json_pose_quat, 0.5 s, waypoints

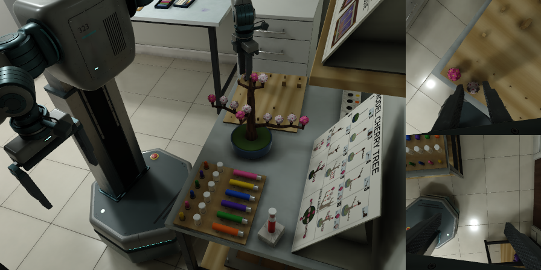R 382 -398 288, 0 0 -100, 0 -100 0, 128. L 375 436 44, 0 0 -100, 87 -49 0, 38. Camera 950 -576 868, -46 54 -71, 82 55 -11
{"right": {"position": [0.382, -0.398, 0.288], "rotation": [0.000, 1.000, 0.000, -0.001], "gripper": 0.128}, "left": {"position": [0.375, 0.436, 0.044], "rotation": [0.002, -0.863, -0.505, 0.000], "gripper": 0.038}}

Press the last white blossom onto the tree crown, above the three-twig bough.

{"right": {"rotation": [0.001, 1.000, 0.000, 0.000]}, "left": {"position": [0.375, 0.437, 0.030], "rotation": [0.000, -0.863, -0.505, -0.002], "gripper": 0.001}}
